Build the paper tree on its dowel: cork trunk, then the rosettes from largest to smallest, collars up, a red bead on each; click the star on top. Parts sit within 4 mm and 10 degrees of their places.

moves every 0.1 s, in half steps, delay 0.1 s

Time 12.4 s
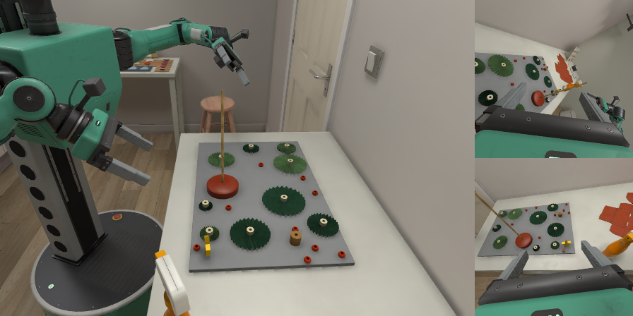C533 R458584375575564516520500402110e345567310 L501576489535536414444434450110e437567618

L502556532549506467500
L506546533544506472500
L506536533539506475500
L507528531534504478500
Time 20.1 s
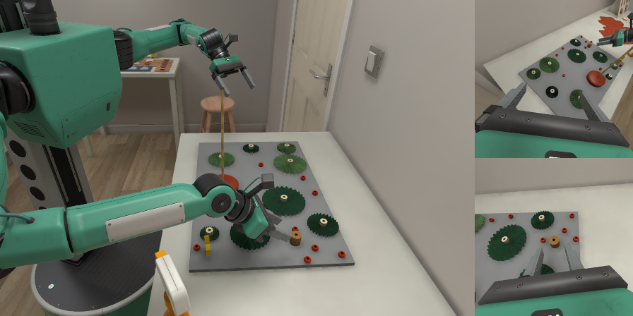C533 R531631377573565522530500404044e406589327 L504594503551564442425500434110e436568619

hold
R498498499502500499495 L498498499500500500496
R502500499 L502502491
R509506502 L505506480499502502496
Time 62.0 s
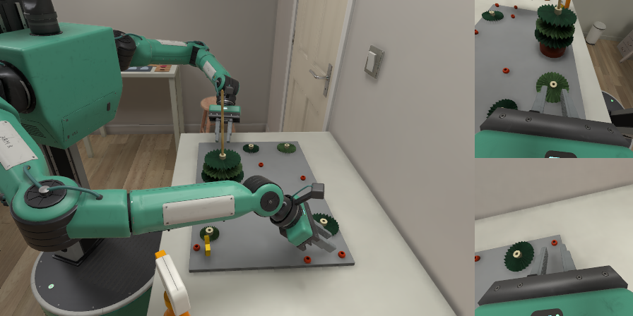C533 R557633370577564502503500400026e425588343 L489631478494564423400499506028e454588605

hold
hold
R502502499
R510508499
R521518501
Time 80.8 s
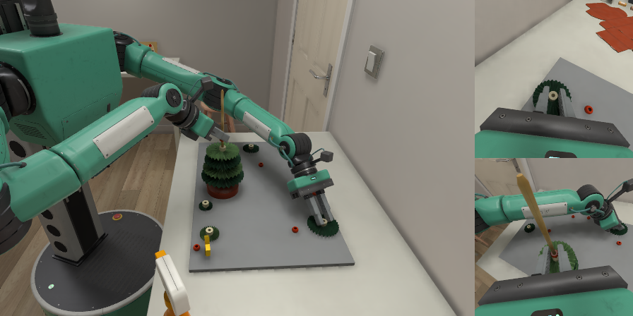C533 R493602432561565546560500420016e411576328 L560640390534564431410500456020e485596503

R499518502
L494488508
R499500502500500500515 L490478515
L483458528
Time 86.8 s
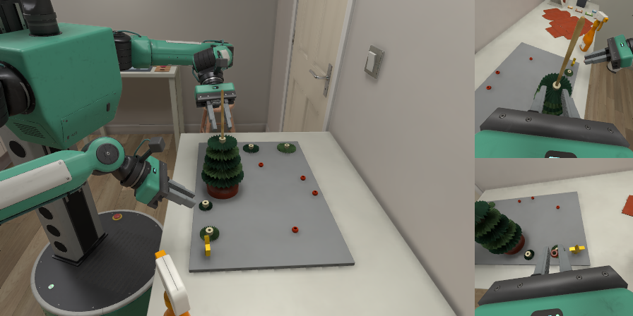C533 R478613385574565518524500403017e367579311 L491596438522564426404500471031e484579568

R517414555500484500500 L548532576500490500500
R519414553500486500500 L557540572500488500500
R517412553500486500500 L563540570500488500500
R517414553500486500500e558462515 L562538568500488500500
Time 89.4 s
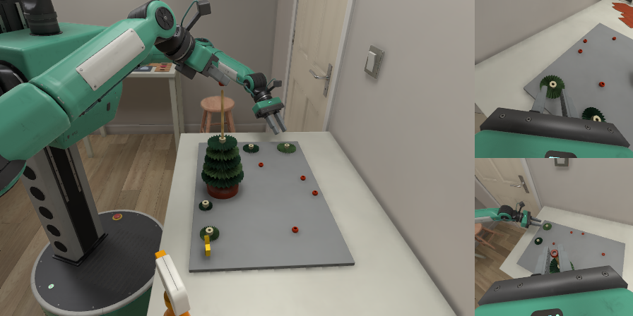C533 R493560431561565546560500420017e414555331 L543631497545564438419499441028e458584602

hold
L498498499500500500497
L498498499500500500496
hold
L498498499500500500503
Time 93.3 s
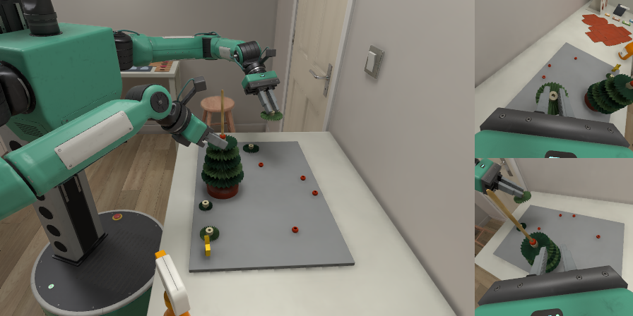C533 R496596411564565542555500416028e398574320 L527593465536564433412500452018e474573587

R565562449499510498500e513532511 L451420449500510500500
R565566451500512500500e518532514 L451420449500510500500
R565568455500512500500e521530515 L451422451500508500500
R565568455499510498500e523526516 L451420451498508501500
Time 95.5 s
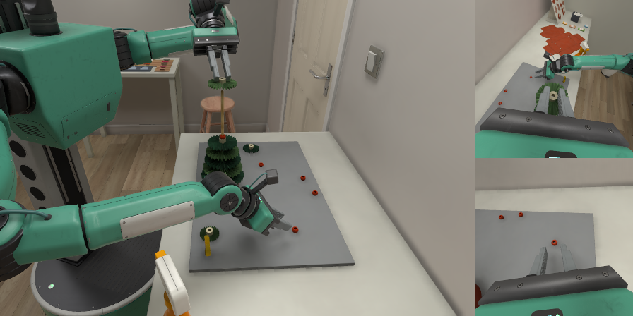C533 R533633386571565529538500407028e410590330 L491558428521564426404500472018e488555555

R503502503 L498504501500498500497
R510508506 L498512501500498500509
R520518511 L498520501
R527524515 L499524502500502500497
R531526514 L499530502500502500509
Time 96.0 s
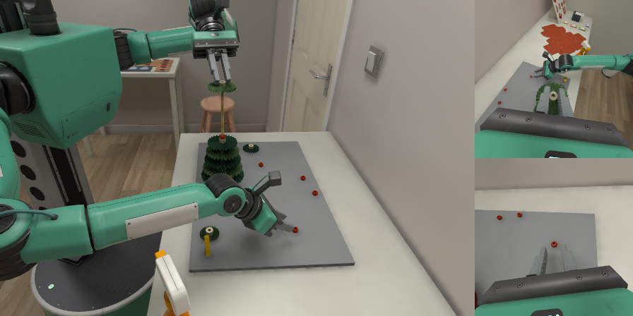C533 R535635387570565529538501407028e412591332 L491561428522564426404500471017e488557555

R528524513498500499497 L498540501e500516506
R520520511 L498558501
R510512508 L497574503
R503506503500500500497 L496584501
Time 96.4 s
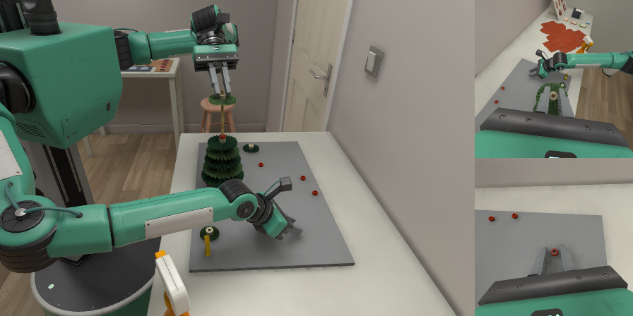C533 R542641389571565529538500407025e417593337 L491570428521564426404499472017e488561557

L498582501
R498498501500500500497 L498566501
R498496501 L498548501
R498496501500500500497 L498532501
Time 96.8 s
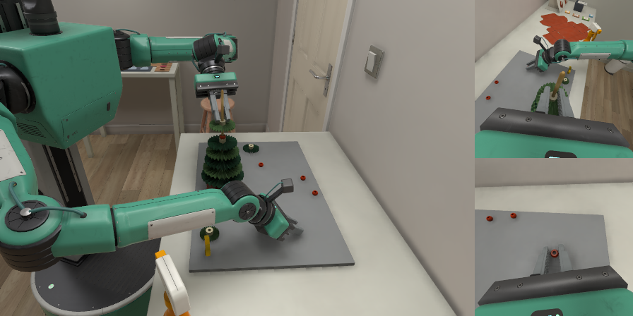C533 R542642390571565529538500407019e418594338 L491588428521564426404499472017e488571559

L498518501
R498498501500500500497
R498496501 L496500501500498500515
R496488501
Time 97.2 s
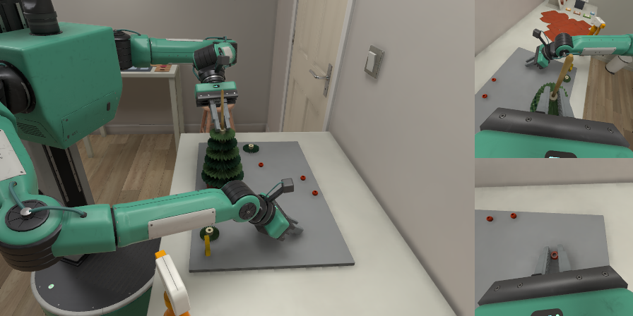C533 R543642390571565529538500408016e418594338 L491593428521564426404499472017e487574560

R496474501500500500496 L498498501
R493452506500500500509
R489432511 L499496502
R477418521500496500500 L496490507
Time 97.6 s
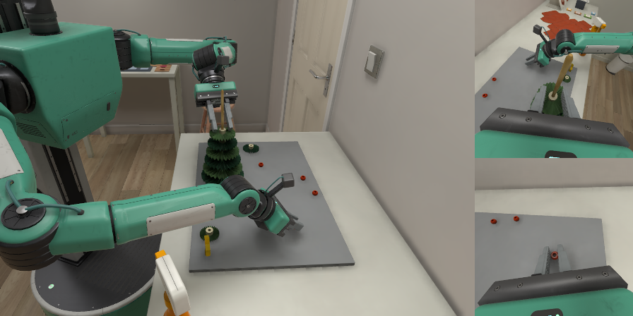C533 R542635390571565529538500407016e417590336 L491593428521564426404499472032e487574560

R465414530500494500500e493458481 L494484514e494486510
R458412534500494500500 L489484536
R455412539500492500500 L487488559
R453414542500492500500 L496506578500496500500
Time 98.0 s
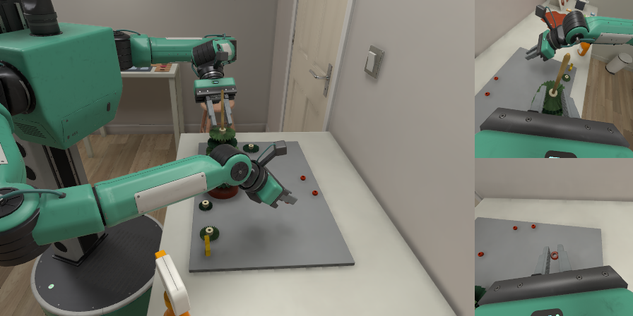C533 R534616397569565531542500409016e415581332 L490590433521564426404499471032e485572567

R453414542500492500500 L509528585500494500497
R455418539500492500500 L518544582500492500500
R454414537500492500500 L526552580500490500497e450518576
R454418537501492502500 L527554576502490499500e451510571
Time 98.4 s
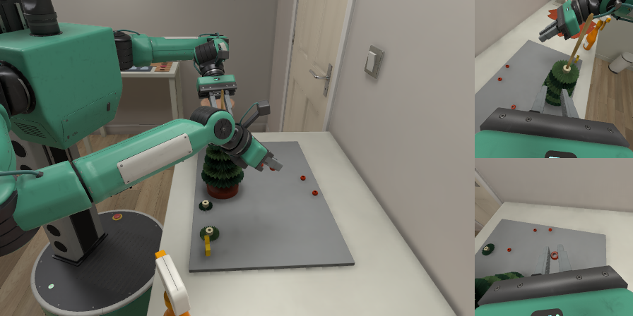C533 R524598405568565535547499412016e413573330 L493597451525564427406499466026e475576585

R455416539501492502500 L527556576502490499500
R455416539500492500500e502458501 L527558576500490500500
R455414539500492500500e503452503 L527556578500490500500
R454414537500492500500 L527554576500490500500
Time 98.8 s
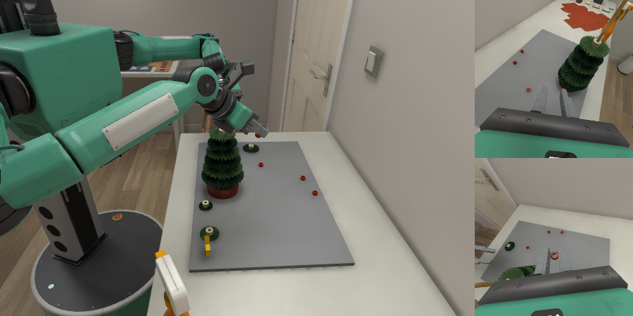C533 R516582413566565539551499414016e413566329 L498608466530564429408499460026e466578596

R452416538500492500500 L526556574500490500500
R450424543500492500500 L527556576502490499500
R443436549502492499500 L526554574502490499500
R440460547502492499500 L522548566500490500500
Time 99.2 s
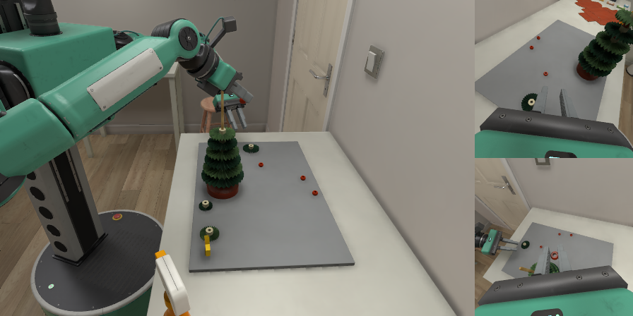C533 R504563423563565543557499418016e414555331 L506622484536564432412499453026e451578609

R446484544500494500500 L517540555500492500500
R459500532500496500500 L513528540
R474506518500496500500 L508516523500498500500
R487504506 L502504508500498500500
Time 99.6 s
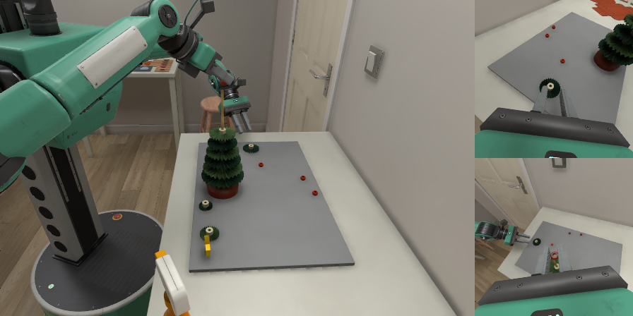C533 R495559431562565545559499420016e414554331 L509630495539564434414499449026e446578612

hold
L498498499
hold
hold
hold
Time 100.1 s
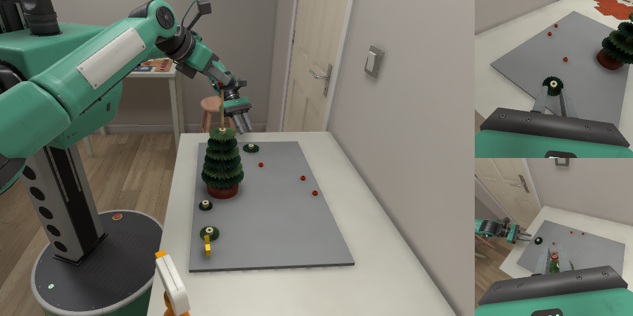C533 R494560432561565546560499420016e414554331 L510631496539564434415499448026e445578613

L497496497
R495500497
hold
hold
R498498499
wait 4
L498498499
hold
hold
R501506502 L500502494
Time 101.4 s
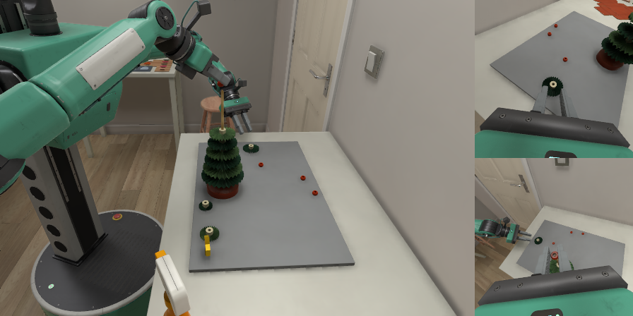C533 R493560432561565546560499420016e414554331 L510631495539564434415499448026e445578613

R503514503 L505508488
R502520501 L511518478
R500526500e497510497 L515524471e532514475
R498538499 L516526469
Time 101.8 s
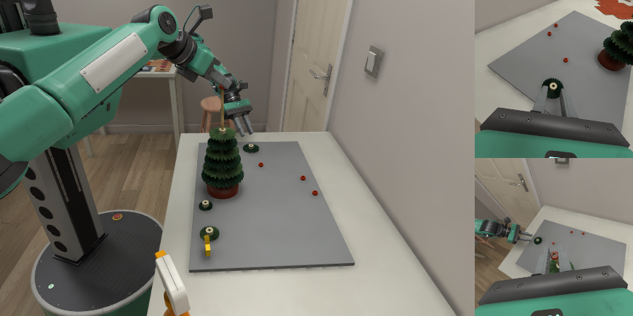C533 R494563432561565546560499420016e414556331 L511633493539564434415499448026e448580611

R495552497 L515524471500500500497
R496572499 L511520478500500500496
R498586499 L506512486
R498578499 L500504494500500500497
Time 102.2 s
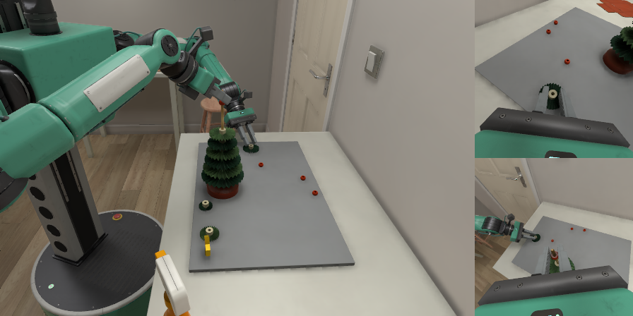C533 R494575432561565546560499420016e413561330 L515639487539564434414498448022e454583606

R496564499e495530497
R498542499 L498498499500500500497
R498522499
hold
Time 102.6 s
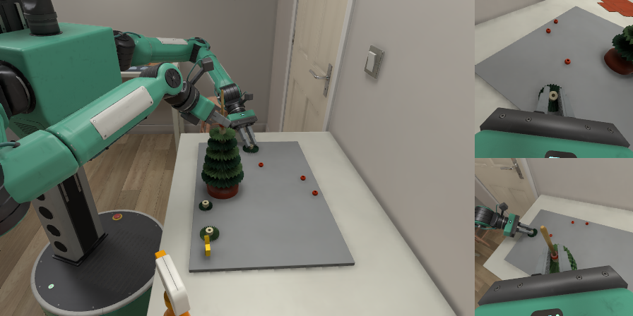C533 R494589432561565546560499420016e412569329 L515639486539564434414498448018e455584605

R498502499500500500515 L498498501501500498496
L498498501501500498509
hold
hold
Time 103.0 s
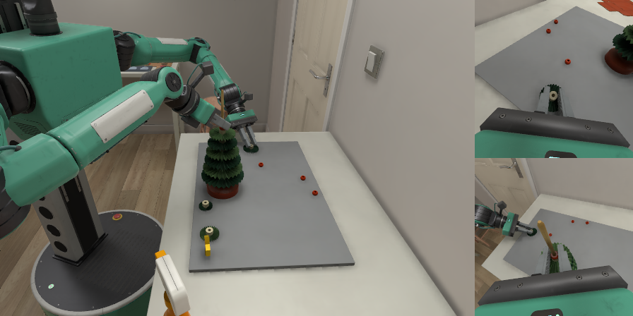C533 R494591432561565546560500420016e412569329 L515639486539564434414499448017e455584605

hold
hold
hold
hold
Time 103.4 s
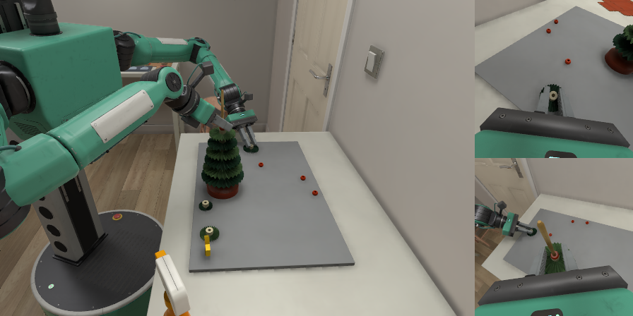C533 R494591432561565546560500420031e412569329 L515640486539564434414499448017e455584605

L498496499
L498486499
R496496499 L498472499
R493490498 L496452493
R487484491 L492434486
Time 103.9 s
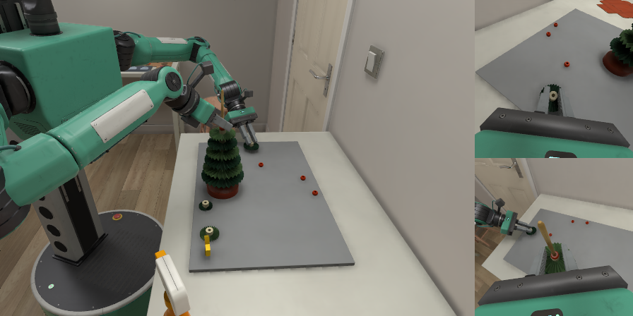C533 R494590432561565546560499420031e412569328 L515634486539564434414499448017e455582605

R470484475 L486418473500504500500e516480489
R456490460501498502500 L481412460500506500500e524478483
R459510441497494505500 L478410450500508500500e532480475
R468534430494490508497 L477412448500508500500e537482467
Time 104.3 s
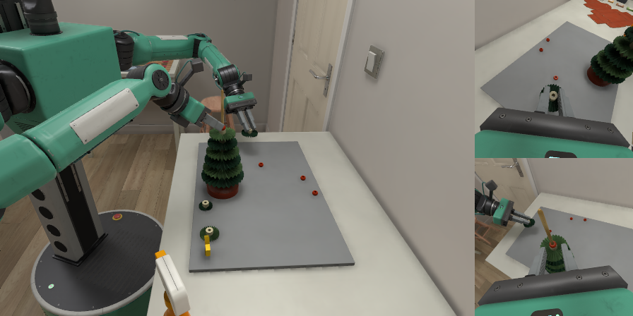C533 R487588426560566546561500421031e406568324 L513618480537564433413499451017e457579604

R482552428492486508500 L477412448500508500500e538482465
R491562428491484511496 L477410448500506500500e541478460
R495566429491484511500 L478412450498506501500e539476460
R495566429491484511500 L478412448498508501500
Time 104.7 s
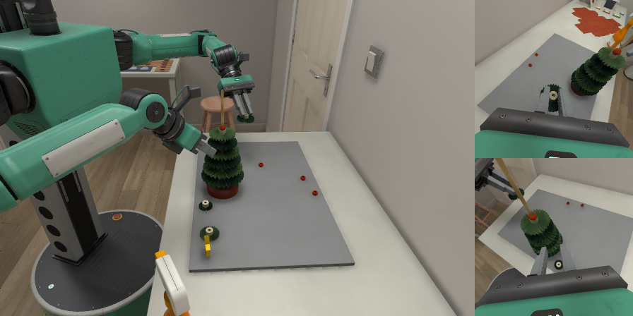C533 R484600410550572548569500428026e393571318 L508599468534565431410499455017e465574597

R493564429490484509500 L478410448500508500500
R493564429488484509500 L478410450500508500500
R493566429488484509500 L478412450500508500500
R496564431488486508500 L478412450499506498500
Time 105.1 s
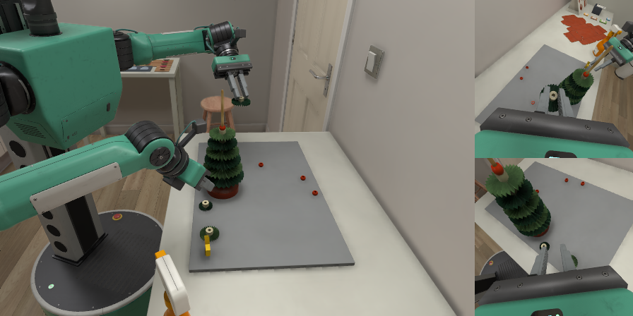C533 R483615394538579547578500437026e386576315 L504580457529565430408499461017e474568587

R496556439489488507500 L476414449499506498500e532454443
R495546450491488506500 L475416447500508500500
R494532464493492504500 L472428435498508501500
R497518480496496501500 L467446426498508501500
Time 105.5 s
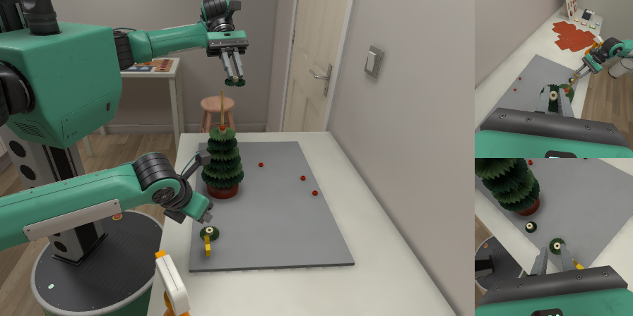C533 R483627382529584545583501445026e383579315 L499562445526565428406500466017e481558575

R498506492498498501500 L467474426500508500500
L471494433499506498500
R499498502 L479504454499504498500
L487504475
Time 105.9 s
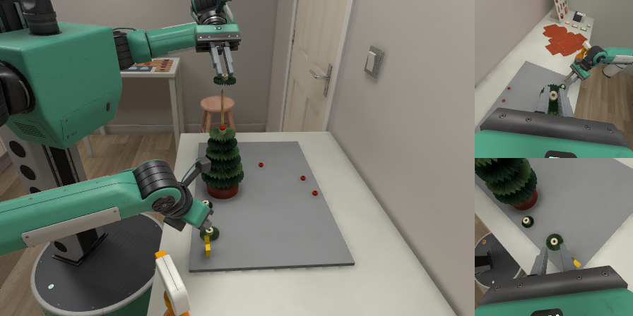C533 R483629379528585545584500446026e383579315 L492557430522565427404500471017e487553559

L494502491498502501500
L496500499
Le499496502
hold
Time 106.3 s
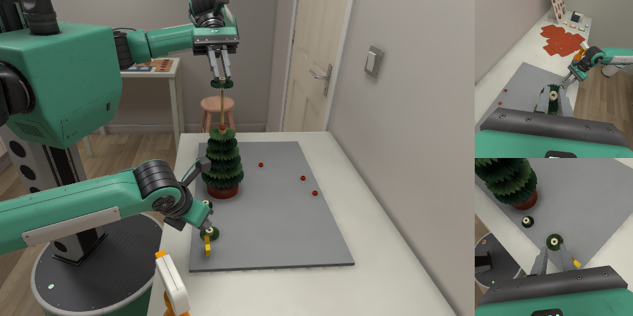C533 R483629380528585544584500446026e383579315 L491558427521564426404500472017e488554555

hold
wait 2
R501498502 L499500504
R501498504 L500500506
hold
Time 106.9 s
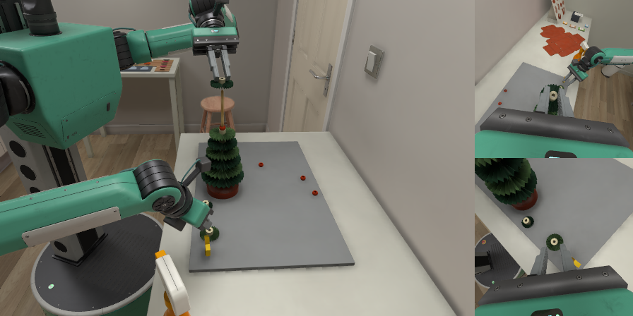C533 R483629380528585545584500446026e383579315 L491558428521564426404500472017e488553556

hold
L499498502
hold
L499502502500500500509
L499508502
L499516502
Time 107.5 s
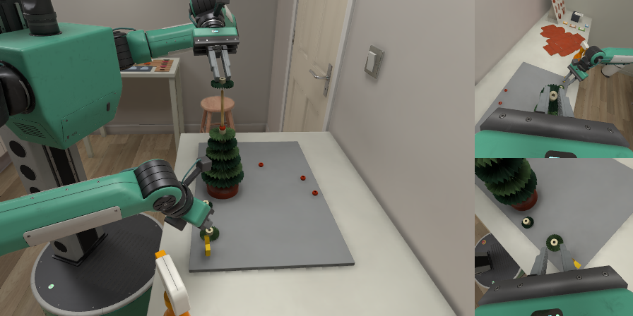C533 R483629380528585545584500446026e383579315 L491559428521564427404500472017e488553556

L499520502
L499526502
L498538501
L499554502
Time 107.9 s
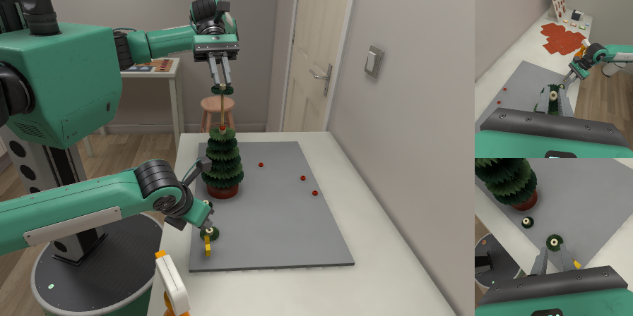C533 R483629380528585545584500446026e383579315 L491563428521564426404499472017e488556557

L499570502
L499578502
L499568502
L499548502e499520502
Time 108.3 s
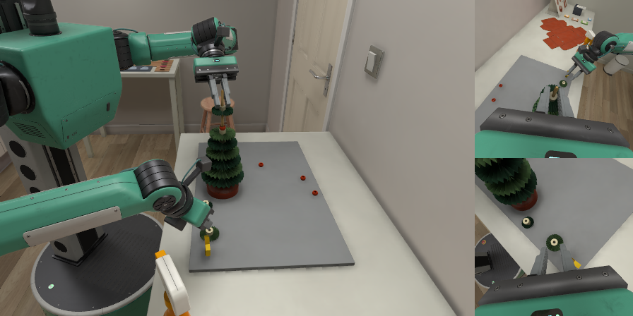C533 R483629380528585545584500446026e383579315 L491580428521564426404499472016e488566559

L499532502500500500497
L499514502500500500509
L499506502
L499502502502500499516
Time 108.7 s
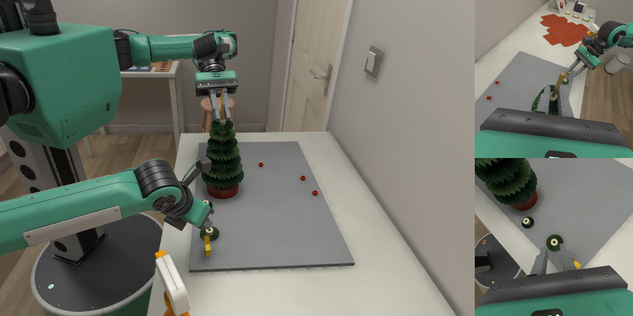C533 R483629380528585544584500446026e383579315 L491586428521564426404499472016e487567560

hold
hold
hold
hold
L498498501
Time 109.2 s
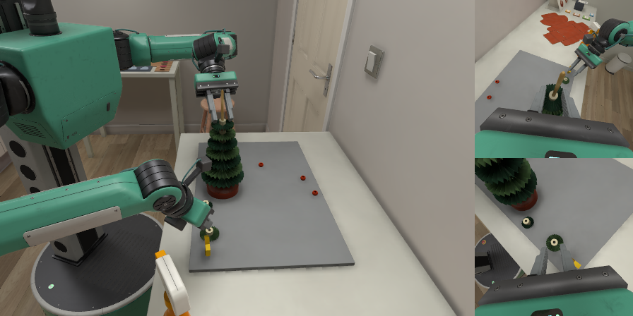C533 R483629380528585545584500446026e383579315 L491586428521565427404500472032e488567560

L499496502
L496488509
L494482522
L490484546498498501500
L493500564498496501500
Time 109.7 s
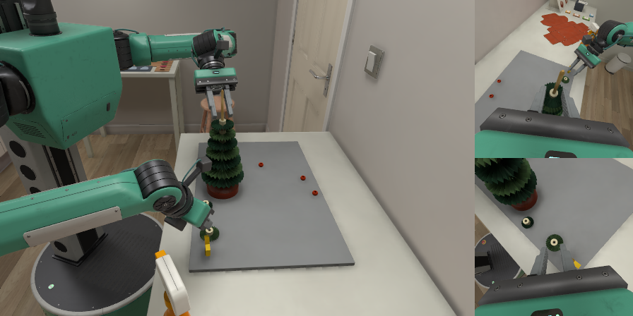C533 R483629380528585545584500446026e383579315 L491584431521565427404500472032e487566562

L510528566500494500500
L527552561500492500497
L538570554500490500500
L540576549500488500497e472532543
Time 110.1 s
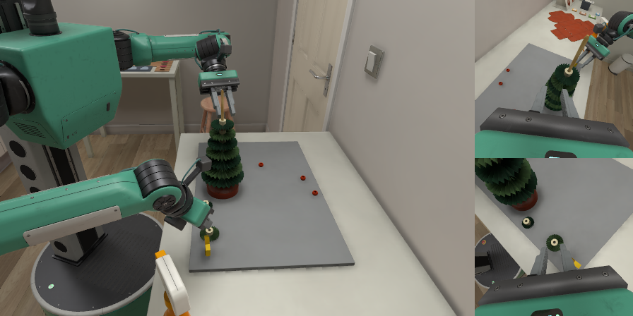C533 R483629380528585544584500446026e383579315 L494591445525564427406499467029e481570575

L542578547500488500500e473530538
L542576547500488500500e474532534
L544578548502488499500e475530532
L544578548502488499500e475526532
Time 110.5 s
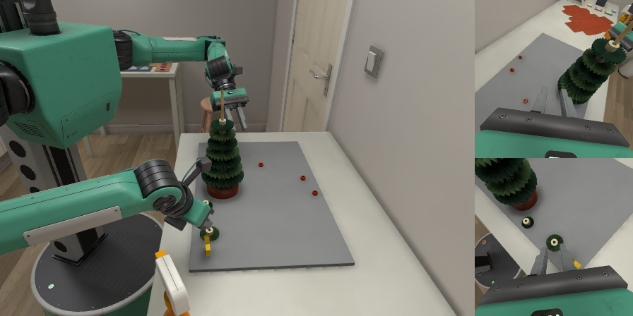C533 R483629380528585544584500446026e383580315 L505611456532564431409499458026e473579586

L542578547500488500500e476526527
L542576547500488500500
L536566540500490500500
L530552533500492500500
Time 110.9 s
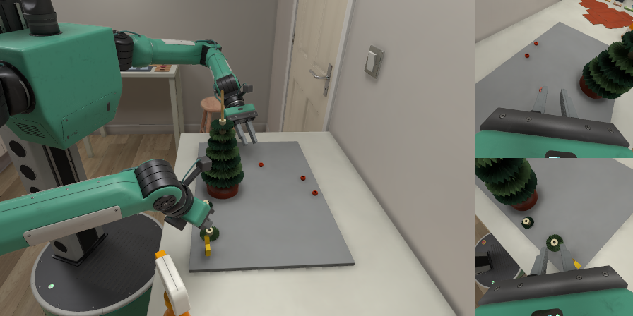C533 R483629380528585544584500446026e383580315 L514626465537565433413499451026e469583591

L518536522
L509518512499498498500
L504506505
L499500502500498500500
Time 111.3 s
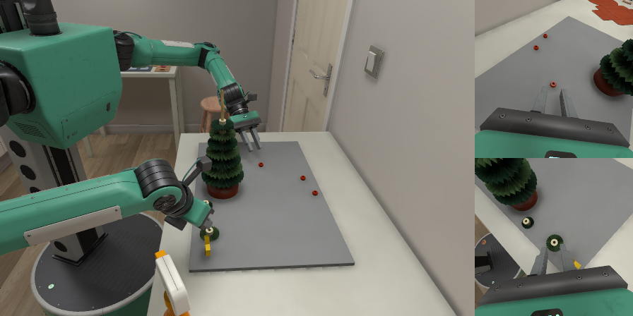C533 R483629380528585544584500446026e383580315 L518633469539564434414499448026e467586593

L498498501
hold
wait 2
L498496499
hold
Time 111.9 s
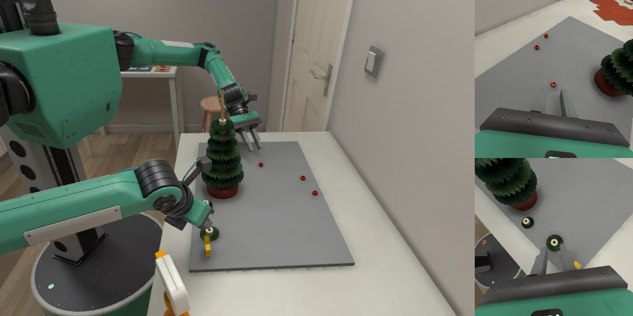C533 R483629380528585544584500446026e383580315 L518633468539564434415499448026e467586593

L498498499
hold
hold
L501502496
L504508491
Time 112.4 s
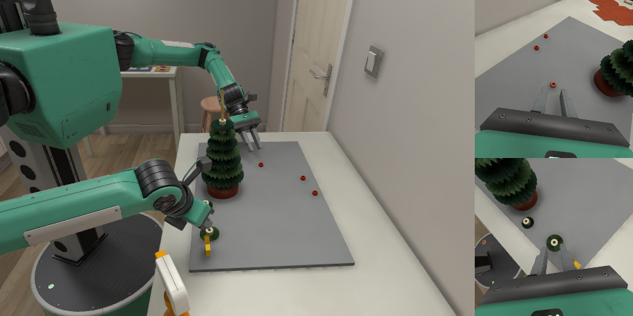C533 R483629380528585544584500446026e383580315 L518633468539564434415499448026e467587593

L509516481
L513524474
L517528471
L517526471500500500497
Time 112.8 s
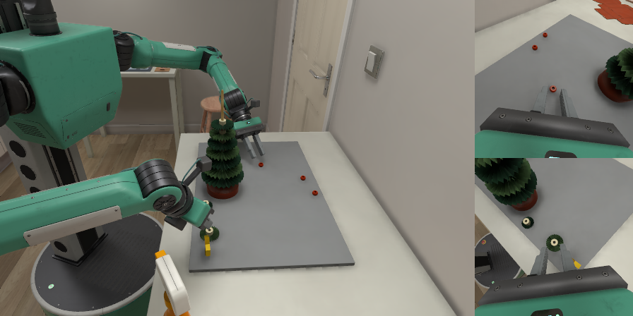C533 R483629380528585544584500446026e383580315 L520637463539564434415499448026e470589589

L511518478e516508475
L506512490500500500497
L501504496
L500500500500500500497
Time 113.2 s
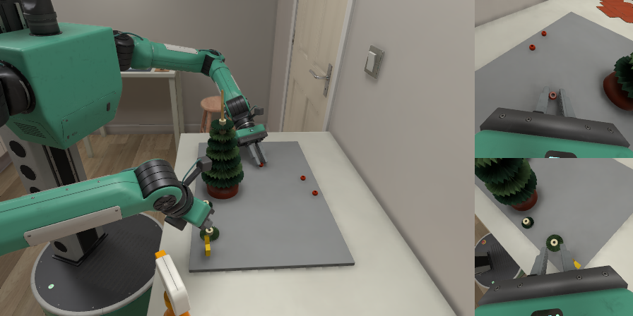C533 R483629380528585544584500446026e383579315 L523641459539564434415498448020e473592584

hold
L499498502499500498497
hold
hold
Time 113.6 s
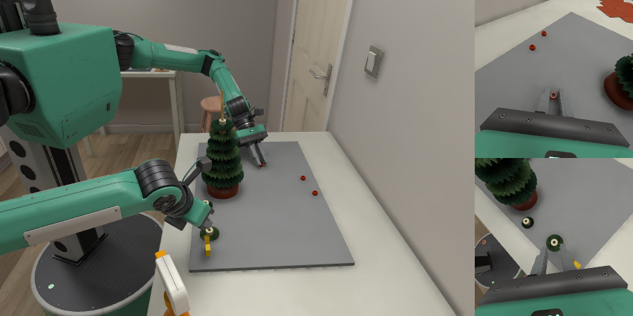C533 R483629380528585544584500446026e383579315 L523641459539564434415499448016e472592584

L498498501500500500496
L498496501500500500509
L498488501
L498474499
L495452497
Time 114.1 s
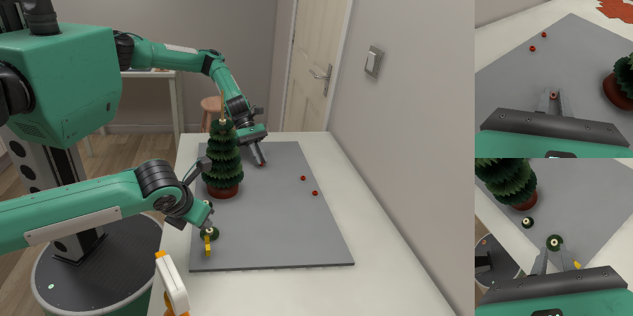C533 R483629380528585544584500446026e383579315 L523640459539564434415499448016e472592584

L492432494500502500500
L484416486500504500500e513460494
L475406478500506500500
L469404471500508500500
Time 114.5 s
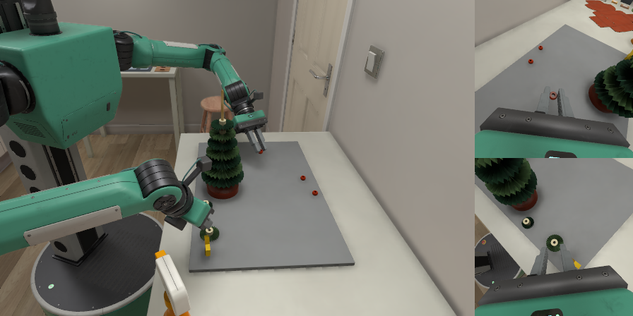C533 R483629380528585544584500446026e383579315 L521624457538564433414499450016e474586584

L469408471500508500500
L471404471500508500500
L469404471500508500500e519456478
L469406471500508500500e518454476
